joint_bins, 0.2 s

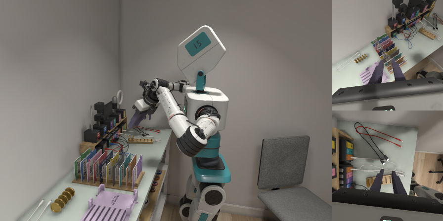R joints 97 80 -95 105 85 -96 127, 397 -468 175, -3 -13 -99, -98 21 0, 30. L joints 96 72 -58 130 101 -85 27, 408 213 370, 47 -33 -82, -57 -82 0, 30. Torso joints 394. Base. Camera 255 1263 767, 0 -96 -29, -100 -1 5

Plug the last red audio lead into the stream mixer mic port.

124 131 127 124 124 127 150 59 128 128 128 128 128 128 128 60 128 128 128 128
